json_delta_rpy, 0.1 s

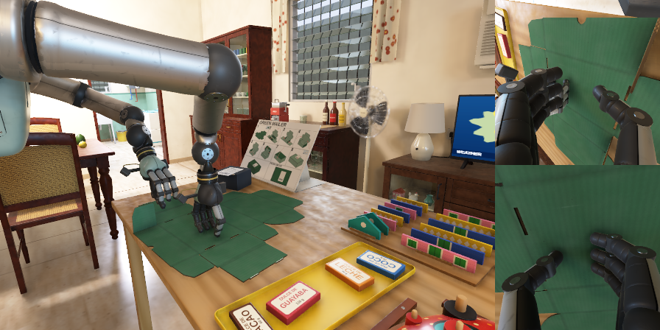R 503 -44 19, 0 -1 -100, -7 100 -1, 36, tips 0 -29 144, 23 25 145, 0 25 145, -23 25 145. L 410 74 99, 7 -61 -79, -8 78 -61, 40, tips 0 30 145, 23 -28 147, 0 -28 147, -23 -28 147. Base. Camera 151 -751 411, 55 80 -25, 82 -58 -4

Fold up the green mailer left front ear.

{"right": {"grip": 0.31}}
